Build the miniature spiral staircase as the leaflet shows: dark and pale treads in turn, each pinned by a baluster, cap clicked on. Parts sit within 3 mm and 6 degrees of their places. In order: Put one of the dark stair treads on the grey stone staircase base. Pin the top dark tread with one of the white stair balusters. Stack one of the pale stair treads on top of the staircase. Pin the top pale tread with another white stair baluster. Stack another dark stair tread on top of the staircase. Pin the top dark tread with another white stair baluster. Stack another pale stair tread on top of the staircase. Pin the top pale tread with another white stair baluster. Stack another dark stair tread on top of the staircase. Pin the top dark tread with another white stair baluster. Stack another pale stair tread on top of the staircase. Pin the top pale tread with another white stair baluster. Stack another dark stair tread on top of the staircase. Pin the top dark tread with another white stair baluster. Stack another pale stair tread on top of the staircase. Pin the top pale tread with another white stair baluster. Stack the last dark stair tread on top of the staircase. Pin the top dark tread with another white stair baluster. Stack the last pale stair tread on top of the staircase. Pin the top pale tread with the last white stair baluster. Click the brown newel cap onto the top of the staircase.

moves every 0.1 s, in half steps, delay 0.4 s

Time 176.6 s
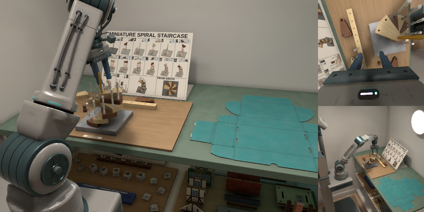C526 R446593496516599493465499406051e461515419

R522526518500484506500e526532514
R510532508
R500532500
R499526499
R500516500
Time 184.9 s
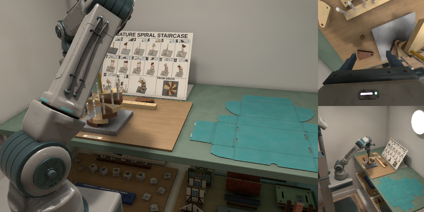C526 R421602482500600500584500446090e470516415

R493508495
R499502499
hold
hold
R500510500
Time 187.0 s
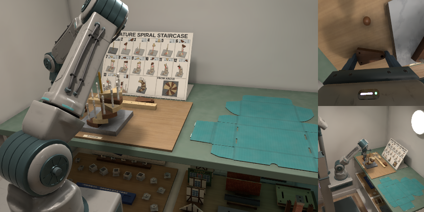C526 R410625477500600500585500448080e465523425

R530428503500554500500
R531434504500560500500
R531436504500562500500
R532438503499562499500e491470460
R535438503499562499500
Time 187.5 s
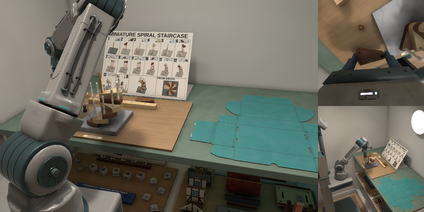C526 R414610477500600500573500431080e465516417

R539442505500562500500
R539442505500562500500
R541444503500562500500
R544444506500562500500
R548446505500562500500
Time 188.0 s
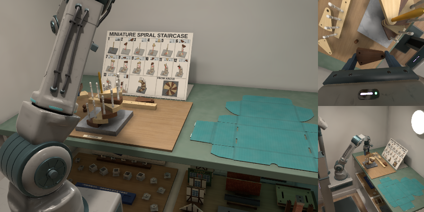C526 R422596478500600500531500405080e462507406

R549450504497560500500
R556454506497552500500
R559460506500540500500
R551472505500524500500
R534484502500510500500
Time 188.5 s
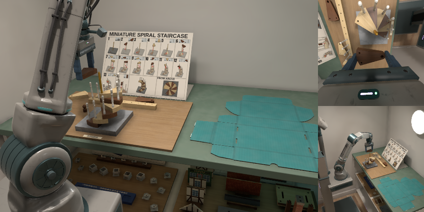C526 R434579479500600501470501405080e458501397

R518494502
hold
hold
hold
hold
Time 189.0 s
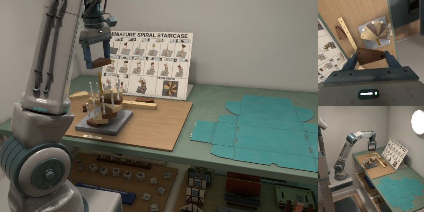C526 R446572480500600500447500415080e458500394

R509502495
R518504490500502500500
R523506487
R523510487
R515514492
R504516496
R500516500
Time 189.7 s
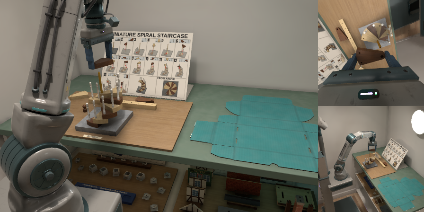C526 R448572479500600500446500416080e458499393

R500518500
R500526500e511504506
R500538500e514506509
R500556500e515510513
R500570500e515514519
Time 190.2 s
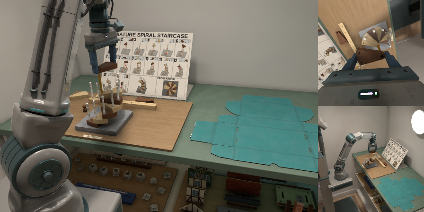C526 R450576477500600500446500416080e459499392

R500562500e513512518
R500546500e511510515
R500528500
R500516500
hold
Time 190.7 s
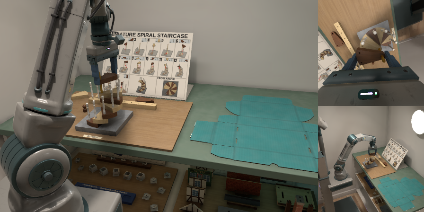C526 R451588477500600500446500416080e462501395

hold
hold
hold
R500502500500502500513
hold
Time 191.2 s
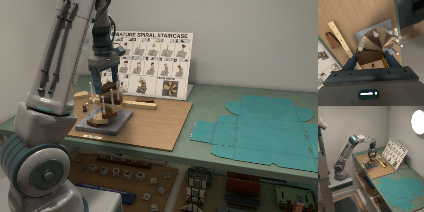C526 R451595477500600500446500416080e464503397

hold
hold
R500496500
R500486500
R500476500
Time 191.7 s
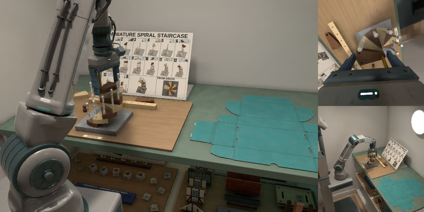C526 R451595477499600500445500416093e464503397

R496470501
R488470508
R470484527500506500500
R455504549499512499486
R454520574499520499500
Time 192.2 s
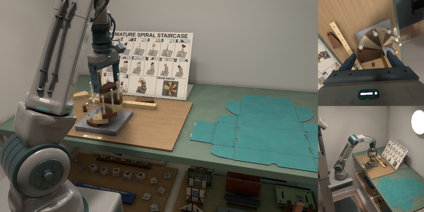C526 R451592477500600500445500416093e463502396

R463528590500526500460
R489532599501528499460
R512534597501528499473
R527532581500522500500
R534530558500514500500
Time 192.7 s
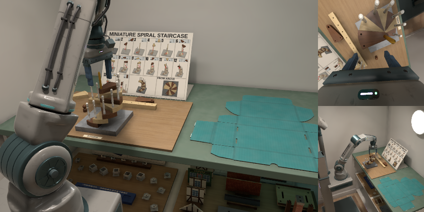C526 R442591489500600499437499423065e461506405

R524530532
R511534512503502500500
R501532501e512510505
R501528499
R501516499
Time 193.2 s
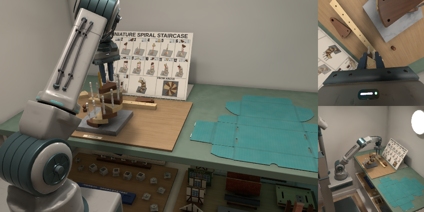C526 R446599509500600499423499436023e461521425

hold
hold
hold
R500500500500500500483
hold
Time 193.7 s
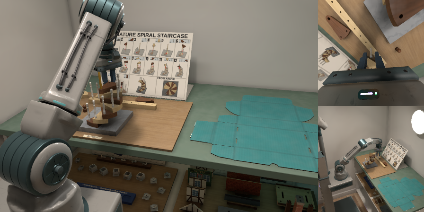C526 R447605509500600500423500436023e463524427

hold
R500500500
R500498500
R500490500
R500480500
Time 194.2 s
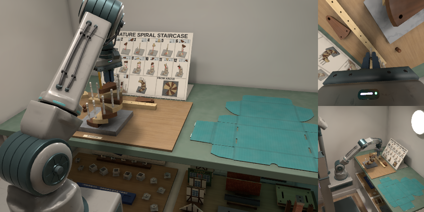C526 R447605509500600500423500436006e463524427

R500470500
R500462497500502500500
R503446489500510500500
R507430478500520500500
R510418467500534500500
R511416458500546500500
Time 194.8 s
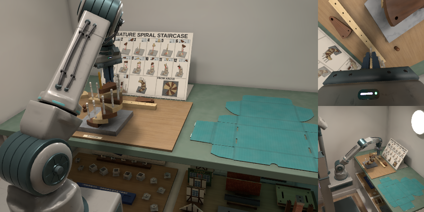C526 R447601509500600500423500436006e462523426

R512416454500554500500
R513418448499554501500
R516422443499554501500
R517430436497552500500
R518446430499546499500
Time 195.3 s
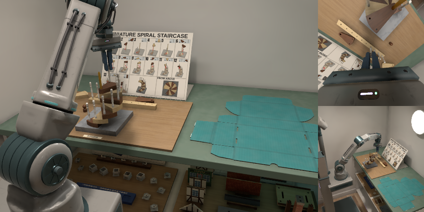C526 R449582502500600501409500460006e459513417

R518466433500536500500
R514496447500522500500
R510520464499512501500
R505532485
R503528494
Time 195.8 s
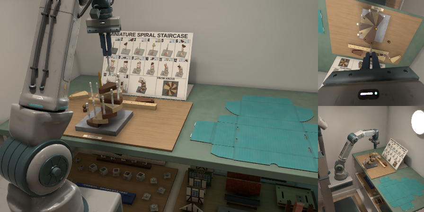C526 R453565486500600500400500504006e454501400

R500516500
hold
hold
R500500500
hold
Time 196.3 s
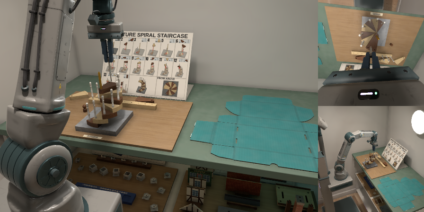C526 R454570479500600500401500512006e452498393

R508502503
R517502507497500500500
R522504510
R518508508
R510508505499500501500e515506508
R504510502
R501510501
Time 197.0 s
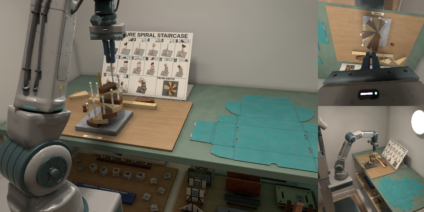C526 R456570480500600499401500511006e453498394

R500508500
R499506499
R500506500
hold
R500500500
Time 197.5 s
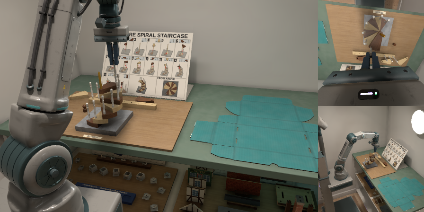C526 R458572481499600498401499511006e455500396

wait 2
R500506500
R500514500
R500516500
R500514500
R500512500
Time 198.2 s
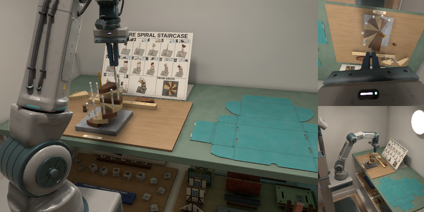C526 R458574481499600498401499511006e455500396

R500510500
R501508499
R500506497
hold
R500500500
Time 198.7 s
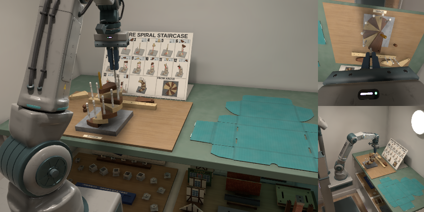C526 R458577481499600498401499511006e456500397

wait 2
R499500501
hold
R499500501
R500500500500500500517
hold
R500500500
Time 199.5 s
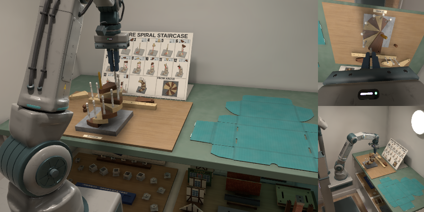C526 R458578481499600498401499511006e456500397

hold
R500498500
R500486500
R501474501
R501468507
R502474517
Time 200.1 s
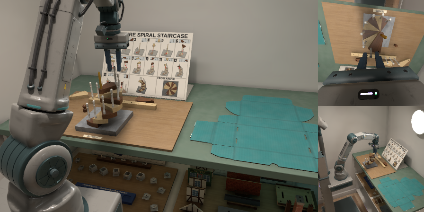C526 R458578481499600498401499511023e456500397

R504496543500502500500
R504522567
R497548583500504500500
R487564587501508499508
R479572584501510499500
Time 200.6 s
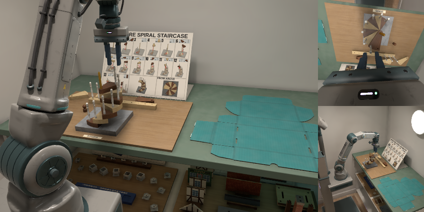C526 R458573483499600498401499511023e456500398

R470576581501508499539
R464580573501508499500
R457582569503508497536
R452584563504510499500e481564563
R447584558503508500510
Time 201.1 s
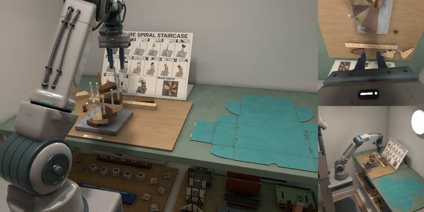C526 R457584503499600498401499517031e459513417

R447578548503506500500
R447570540501504499500
R458550525501504499500
R474534516
R487514506
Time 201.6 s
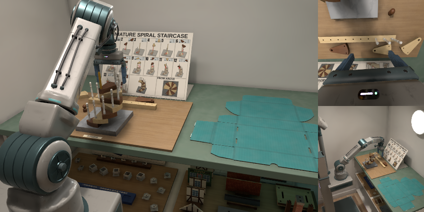C526 R447603519500600499403500524104e454530435

R496504501
hold
hold
hold
R501512499
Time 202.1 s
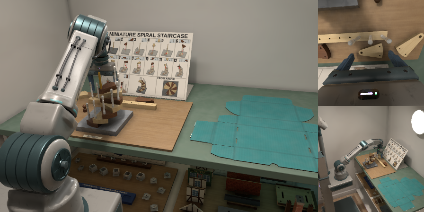C526 R437617527500600500404500527104e448539443

R503524497500498500500
R503532497
R501532499
R501526499
R500516500
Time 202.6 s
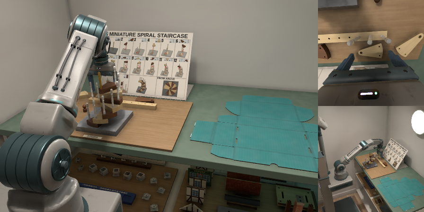C526 R437618527500600500404500527104e449539442

R500506500
R500502500500500500460
R500500500500500500460
R501500499500500500460
R500500500500500500490
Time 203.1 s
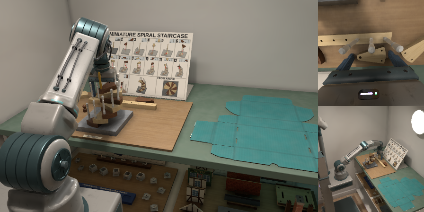C526 R438625526500600500403500526104e449541443

R500496500500500500490
R500484500500500500490
R501468499500504500500
R507442496500514500500
R513422494500526500500
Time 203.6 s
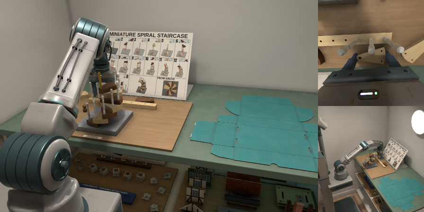C526 R437625526500600500403500526080e449541443

R519412488500542500500
R525414483500556500500
R529418479500564500500e507458469
R533422473500566500500
R536426468500566500500
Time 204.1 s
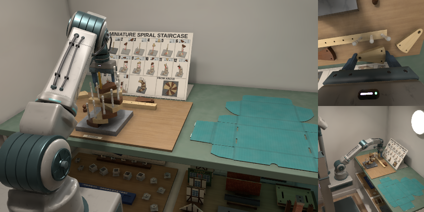C526 R439612525500600500408500538080e449537441

R536428465500564500500
R536430459500564500500
R535432455500564500500
R528436445499564501500
R523438436499560501500
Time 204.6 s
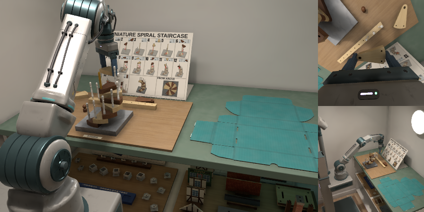C526 R447591519500600500443500582080e450525432

R512444427499546499500
R494452419499528499500
R468468413500512500500
R444484411
R428500420
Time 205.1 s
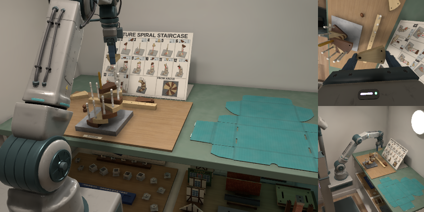C526 R454575505500600500495500600080e449512419

R424510437
R440514460
R460510477
R481506491
hold
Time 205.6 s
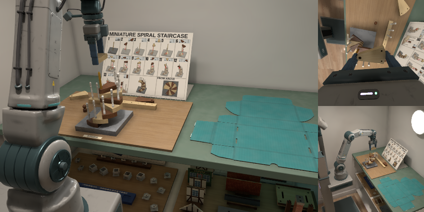C526 R444570485500600501504499600080e442498398

hold
hold
R510500499
R518500500
R528500499
R536500498500502500500
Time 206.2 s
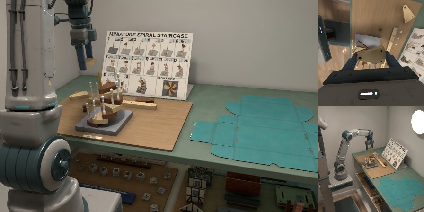C526 R435572479500600500504500600080e439496393

R540502496
R540504496
R531508496
R521514497
R510516499
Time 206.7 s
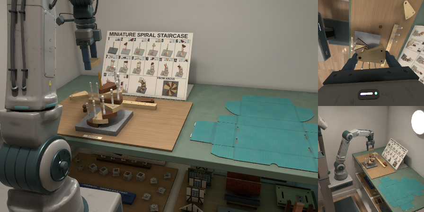C526 R440572479500600500504500600080e440496393

R504516502
R500516500
R500522500
R499540501
R499554501e511506515
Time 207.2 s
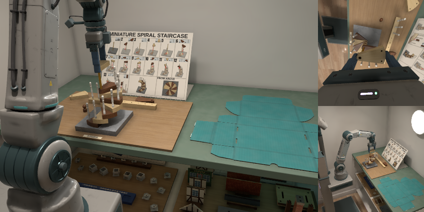C526 R447575478500600500504500600080e442496393

R500556500
R500546500
R499530499
R500516500
hold
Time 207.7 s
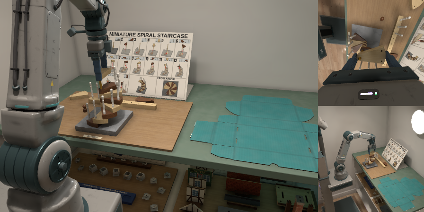C526 R447583478500600500504500600080e443497395

hold
hold
R499500499500500500513
hold
hold
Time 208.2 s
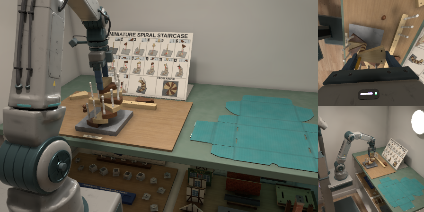C526 R447590478500600500504500600080e444498397

hold
R501496501
R501486501
R499474501
R490468501
R477472505
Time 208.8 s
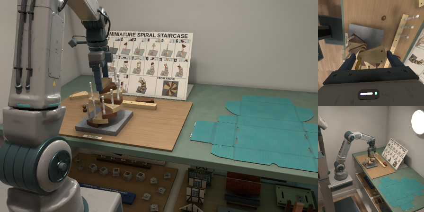C526 R447591478500600500504500600093e444498397

R450488513
R425504525
R410520544
R416528559500500500470
R445536577
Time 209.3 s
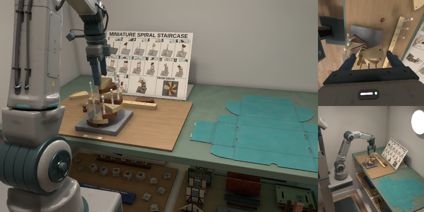C526 R446585478500600500504500600093e443497396

R481538587500500500460
R524538592500500500464
R552534588500500500489e526560574
R566530573
R562528554
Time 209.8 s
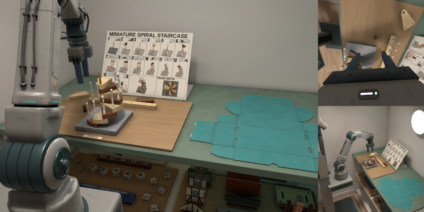C526 R426589491500600500504500600063e438503409

R538532530
R516536512
R506534503
R503528500
R501516499
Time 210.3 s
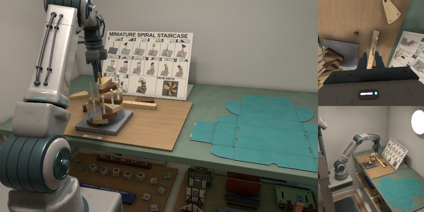C526 R437598511500600499505501600023e444518427

hold
hold
R500500497
R500500494
hold
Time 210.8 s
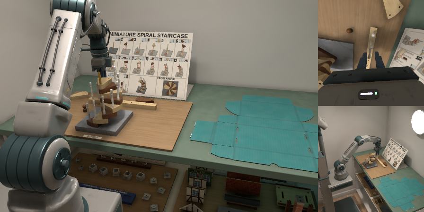C526 R440605513500600499504501600023e445521430

hold
hold
R501500499500498500483
hold
hold
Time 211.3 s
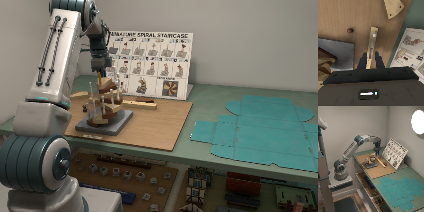C526 R440605512500600500504500600023e445520429

hold
R500494500
R500486500
R500476500
R500468500
R502456496
